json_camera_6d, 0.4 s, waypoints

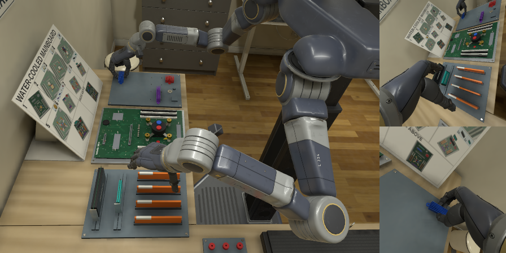R -302 -226 1301, -10 69 72, -99 -2 -12, 17, tips 15 31 124, 25 63 125, 6 64 125, -10 40 58, -21 40 53. L -80 121 755, -10 69 72, 75 53 -40, 96, tips 15 12 123, 21 -106 124, 4 -106 125, -13 -107 122, -28 -104 102. Base. Camera 825, 10 -69 -72
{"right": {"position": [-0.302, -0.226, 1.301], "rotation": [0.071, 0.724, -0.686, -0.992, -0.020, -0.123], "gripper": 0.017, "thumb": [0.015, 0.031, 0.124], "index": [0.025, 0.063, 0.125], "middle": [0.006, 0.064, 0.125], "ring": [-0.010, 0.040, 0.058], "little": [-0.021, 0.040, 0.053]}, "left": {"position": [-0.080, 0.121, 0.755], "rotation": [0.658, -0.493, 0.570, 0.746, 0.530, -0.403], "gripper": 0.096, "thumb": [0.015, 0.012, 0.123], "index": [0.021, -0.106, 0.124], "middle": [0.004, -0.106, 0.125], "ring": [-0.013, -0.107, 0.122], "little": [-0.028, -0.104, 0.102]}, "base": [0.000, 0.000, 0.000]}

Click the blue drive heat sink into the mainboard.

{"right": {"position": [-0.297, -0.236, 1.269], "rotation": [0.070, 0.724, -0.686, -0.992, -0.021, -0.123], "gripper": 0.003, "thumb": [0.017, 0.045, 0.120], "index": [0.023, 0.055, 0.123], "middle": [0.006, 0.058, 0.123], "ring": [-0.011, 0.042, 0.057], "little": [-0.021, 0.041, 0.052]}, "left": {"position": [-0.080, 0.121, 0.755], "rotation": [0.658, -0.493, 0.569, 0.746, 0.529, -0.404], "gripper": 0.096, "thumb": [0.015, 0.012, 0.123], "index": [0.021, -0.106, 0.124], "middle": [0.004, -0.106, 0.125], "ring": [-0.013, -0.107, 0.122], "little": [-0.028, -0.104, 0.102]}, "base": [0.000, 0.000, 0.000]}
